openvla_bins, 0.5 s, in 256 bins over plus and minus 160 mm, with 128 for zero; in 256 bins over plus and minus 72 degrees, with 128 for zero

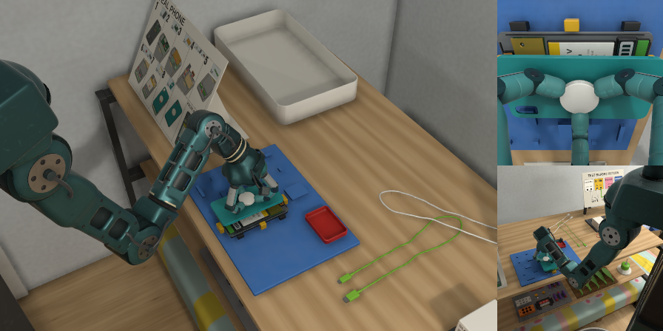R -4 84 1328, 5 71 71, -100 1 5, 32, tips 0 -25 135, 21 12 135, -21 12 135. Base. Camera 1041, -5 -71 -70

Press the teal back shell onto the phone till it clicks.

135 136 125 128 128 127 29 128 128 128 128 128 128 128 128 128 128 128 128
